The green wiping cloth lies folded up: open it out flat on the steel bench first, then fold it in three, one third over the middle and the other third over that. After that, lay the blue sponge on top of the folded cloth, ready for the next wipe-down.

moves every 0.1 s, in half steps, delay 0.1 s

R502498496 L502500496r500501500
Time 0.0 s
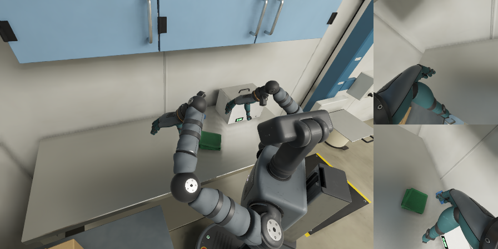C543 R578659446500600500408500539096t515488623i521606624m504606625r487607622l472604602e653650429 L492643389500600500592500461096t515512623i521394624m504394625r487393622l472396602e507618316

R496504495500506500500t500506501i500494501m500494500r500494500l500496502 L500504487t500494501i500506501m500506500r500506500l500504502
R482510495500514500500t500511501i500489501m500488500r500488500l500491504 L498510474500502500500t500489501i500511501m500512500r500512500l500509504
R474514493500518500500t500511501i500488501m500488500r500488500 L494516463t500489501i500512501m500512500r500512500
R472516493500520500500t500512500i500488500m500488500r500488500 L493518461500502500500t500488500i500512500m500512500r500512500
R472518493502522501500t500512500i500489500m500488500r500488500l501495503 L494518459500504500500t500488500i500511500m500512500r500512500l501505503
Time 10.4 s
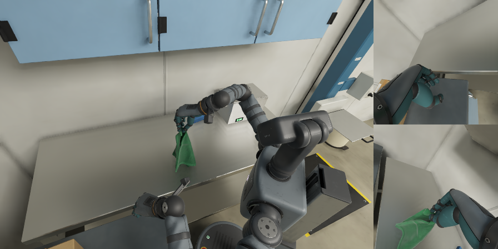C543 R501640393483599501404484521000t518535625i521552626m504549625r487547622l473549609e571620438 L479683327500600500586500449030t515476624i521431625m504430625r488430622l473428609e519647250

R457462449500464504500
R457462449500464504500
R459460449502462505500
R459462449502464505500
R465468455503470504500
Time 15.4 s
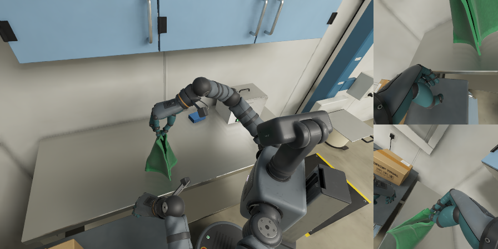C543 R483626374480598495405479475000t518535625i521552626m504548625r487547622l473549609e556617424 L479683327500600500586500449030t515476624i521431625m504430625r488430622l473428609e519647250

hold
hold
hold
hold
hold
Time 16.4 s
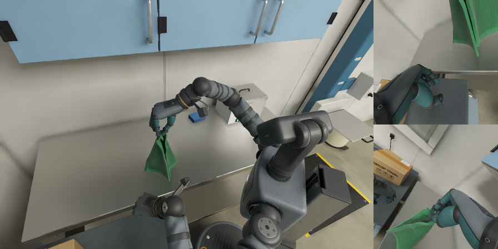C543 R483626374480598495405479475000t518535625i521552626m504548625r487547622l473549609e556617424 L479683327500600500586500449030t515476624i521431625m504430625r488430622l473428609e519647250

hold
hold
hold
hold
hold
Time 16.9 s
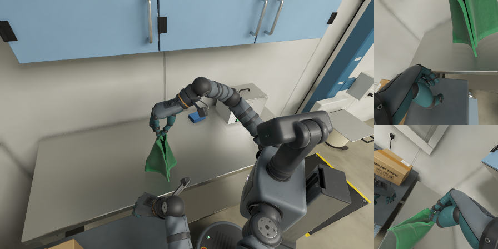C543 R483626374480598495405479475000t518535625i521552626m504548625r487547622l473549609e556617424 L479683327500600500586500449030t515476624i521431625m504430625r488430622l473428609e519647250

hold
hold
hold
hold
hold
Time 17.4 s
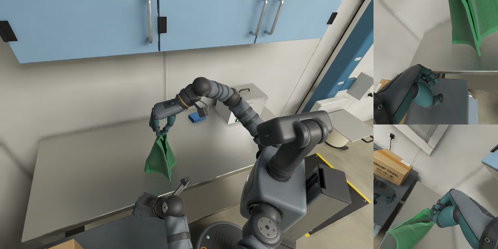C543 R483626374480598495405479475000t518535625i521552626m504548625r487547622l473549609e556617424 L479683327500600500586500449030t515476624i521431625m504430625r488430622l473428609e519647250

hold
hold
hold
hold
hold
R509512518
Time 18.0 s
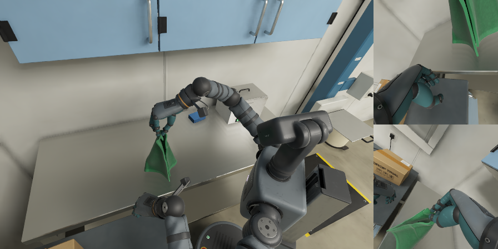C543 R483626374480598495405479475000t518535625i521552626m504548625r487547622l473549609e556617424 L479683327500600500586500449030t515476624i521431625m504430625r488430622l473428609e519647250

R512530538501500498500
R515546557501500494500
R520558571501500494500e529536549
R523566577501500494500
R524568580502500492500 L504500505
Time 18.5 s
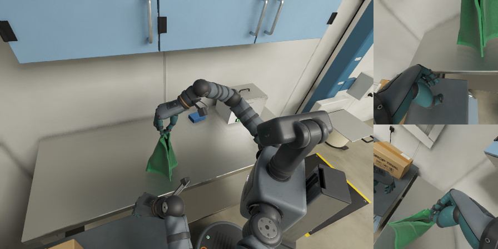C543 R487637387484599496405483475000t518535625i521552626m504548625r487547622l473549609e564626436 L479683327500600500586500449030t515476624i521431625m504430625r488430622l473428609e519647250

R522568579502500492500 L507502522
R522570576501500494500 L508506545
R522572576503502495500 L511508571
R521574574503502495500 L512510590
R520576571501502494500e540534523 L515512598e443496590
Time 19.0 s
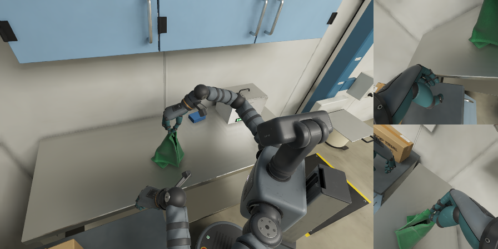C543 R493657409490599498403489476000t518535625i521552626m504548625r487547622l473549609e576639447 L481685339500600500586500449030t515476624i521431625m504430625r488430622l473428609e509647262

R520576571501504494500e542530519 L516512600500500500500
R521576569503504495500 L516512600
R520578566503504495500 L516512600
R520578566503504495500 L515512598
R520578566501506494500 L515512598
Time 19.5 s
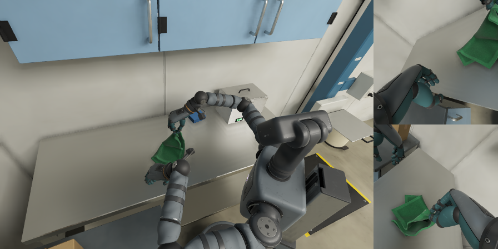C543 R498679429495600499402495479000t518535625i521552626m504548625r487547622l473549609e588648451 L485688367500600500586500449030t515476624i521431625m504430625r488430622l473428609e498647290

R519578564 L516512596e494498603
R516572560502504496500 L514512590
R515558550502504496500 L512508573
R510542532 L509506552
R506520514 L505502525
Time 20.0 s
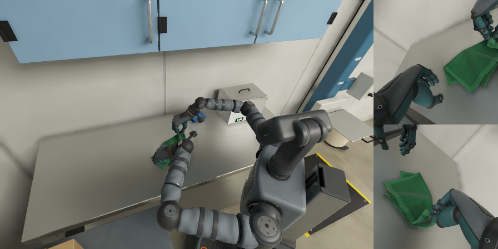C543 R503699446499600500401499483000t518535625i521552626m504548625r487547622l473549609e593654452 L488692392500600499586500449030t515476624i521431625m504430625r488430622l473428609e499648313

hold
hold
hold
R502498496501500498500
hold
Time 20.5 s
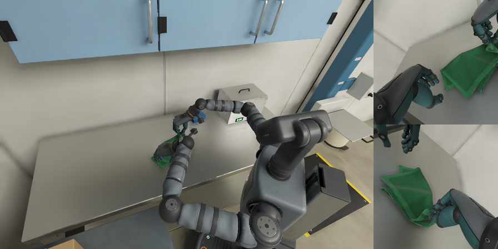C543 R503700447499600500401499483000t518535625i521552626m504548625r487547622l473549609e593654452 L489692394500600500586500449030t515476624i521431625m504430625r488430622l473428609e499648314

L506502501500498500500
L517508511501496503500
L531518523502494505500
R501500498 L546526533504490506500
L550534535505490507500
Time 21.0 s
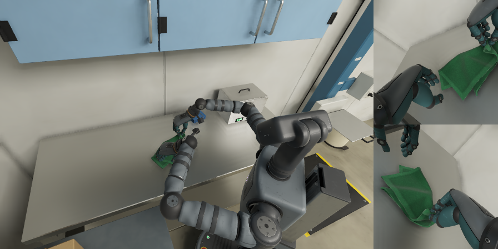C543 R503700447500600500401500483000t518535625i521552626m504548625r487547622l473549609e593654452 L493695398497600501588503453030t515476624i521431625m504430625r488430622l473428609e501650321

L543544531504492506500
L527550518503494504500e515524532
L512550506e510524516
L503542499e504522505
L500534496e502516501
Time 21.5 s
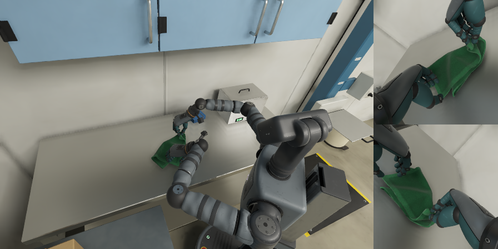C543 R503701447500600500401500483000t518535625i521552626m504548625r487547622l473549609e593654452 L501708404494600503590507458030t515476624i521431625m504430625r488430622l473428609e504657328

L500522496
L502508496
hold
L502504496m500500501
Lt500498500i500503500m500502501r500503500l500503500
Lt500495500i500505500m500504500r500505500l500505500
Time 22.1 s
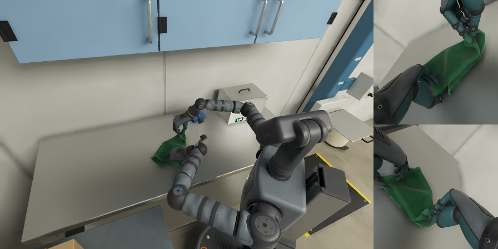C543 R503700447500600500401500483000t518535625i521552626m504548625r487547622l473549609e593654452 L501711404493600504590507458030t515476624i521431625m504430625r488430622l473428609e504658328

Li500505500m500505500r500505500
Lt500495500i500506500m500505500r500505500l500505500
Lt500496500i500506500m500505500r500505500l500505500
Lt500496500i500506500m500505500r500505500l500505500
Lt500496500i500506500m500505500r500505500l500505500
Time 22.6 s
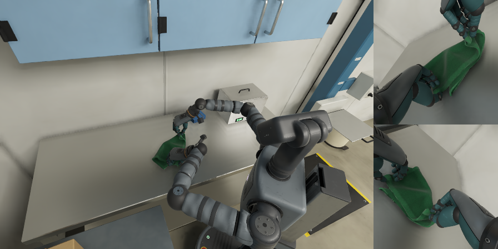C543 R503701447500600500401500483000t518535625i521552626m504548625r487547622l473549609e593654452 L501711404493600504590508458017t515470624i521438626m504437625r488438622l472436609e504658328

Lt500496500i500506500m500505500r500505500l500505500
Lt500496500i500507500m500505500r500505500l500505500
Lt500495500i500507499m500505500r500505500l500505500
Lt500495500i500508499m500505500r500505500l500505500
Lt500494500i500507498m500505500r500506500l500505500
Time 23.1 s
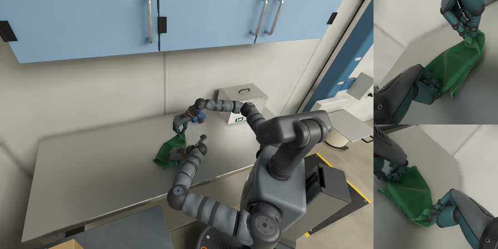C543 R503701447500600500401500483000t518535625i521552626m504548625r487547622l473549609e593654452 L501711404493600504590508458005t515465625i521446626m504445625r488445622l472443609e504658328

Lt500493499i500507498m500505500r500506500l500506500
Lt500496499i500502499m500505500r500505500l501505500
Lm500506500
Lt500490497i499504498m500502498
Lt501484495i499507497m500502497
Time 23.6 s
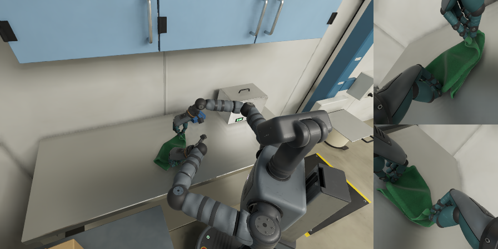C543 R503701447500600500401500483000t518535625i521552626m504548625r487547622l473549609e593654452 L501711404493600504590508458001t515465625i521448626m504449626r487453622l473451609e504658328

Lt501479493i499510497m500503497
L502502496
L502492496
L502478496
L502460496
L502452496
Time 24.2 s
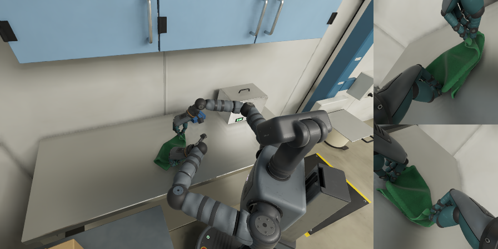C543 R503701447500600500401500483000t518535625i521552626m504548625r487547622l473549609e593654452 L501708404494600503590507458000t515463625i522449626m504448625r487453622l473451609e504656327

L502456496
L502466496
L501482498
L501494498
hold
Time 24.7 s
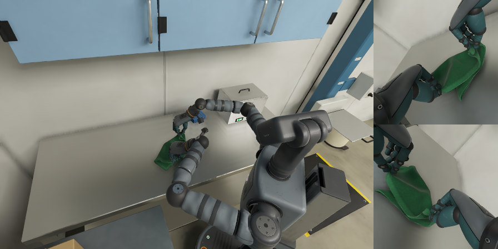C543 R503701447500600500401500483000t518535625i521552626m504548625r487547622l473549609e593654452 L501699404494600503590507458000t515463625i522449626m504448625r487453622l473451609e504652327

hold
R502498496
hold
L500500496
hold
hold
L502500496
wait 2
R495480502501502503500 L489482495501500503500
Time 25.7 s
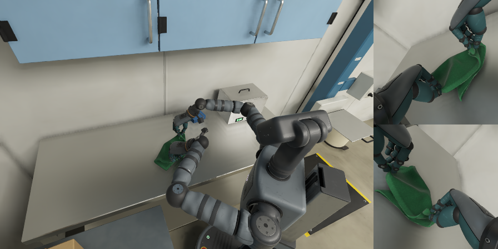C543 R503700447500600500401500483000t518535625i521552626m504548625r487547622l473549609e593654452 L501699404494600503590507458000t515463625i522449626m504448625r487453622l473451609e504652327

R487460504501504507500 L476462494500500504500
R476436508502506510500e485478499 L463440492499500506500
R469420511503506513500 L453424491501500507500
R464414513502506514500 L444416491500502509500e497454485
R461416514502508514500 L439418491500502509500e499454488
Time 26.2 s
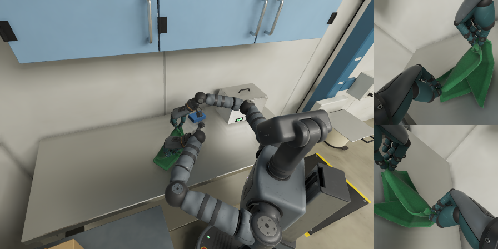C543 R497685450491600501401492487000t518535625i521552626m504548625r487547622l473549609e589649451 L491685403488599503590512457000t515463625i522449626m504448625r487453622l473451609e502643324

R453418512503508513500 L433422495502502510500e501462489
R448424509504508513500 L428428497502504510500
R442430508504508513500 L424432499502506510500
R437436508503508513500 L420436502503506513500
R434442506503508511500 L417442504503506513500
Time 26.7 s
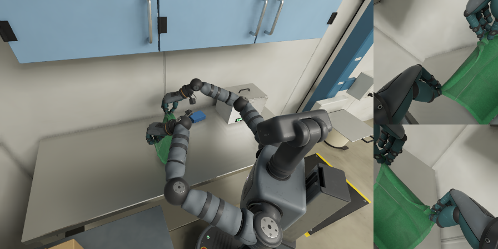C543 R481664454480598504402480495000t518535625i522552626m504549625r487547622l473549609e575642447 L470664403480598505586520454000t515463625i522449626m504448625r487453622l473451609e503634322

R429444506505508512500 L414446505503506513500
R430448505505508512500 L416450506503508511500
R437454504503508511500t499518494 L420454506503508511500
R460468500503508511500 L445470498503506511500
R488486492503508511500 L476488490503506511500
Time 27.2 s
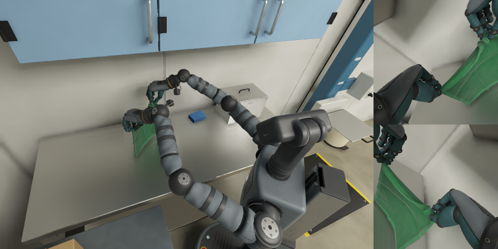C543 R462650456471595509404470501000t518536625i522552626m504549625r487547622l473549609e558635435 L447651406471595509581529449000t515463625i522449626m503448626r487453622l473451609e507631329

R523508485 L513508484503504508500
R550528481 L545528478e477512452
R565540479e567526548 L562540476
R573546477 L570546473
R578552475 L575552471
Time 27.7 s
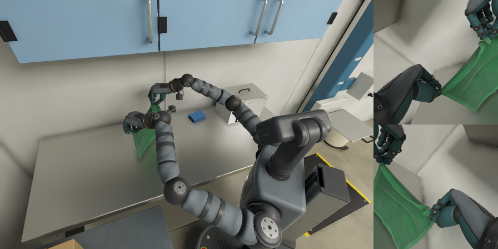C543 R471655452467594511406466503000t518536625i522552626m504549626r487547622l473549609e575641447 L455656402467594511578534447000t515463625i522449626m503448626r487453622l473451609e501634316

R581558474 L577556472
R581562474 L577560472
R577564477 L575564473
R574566478 L569564475
R570568478 L566566476e497526496
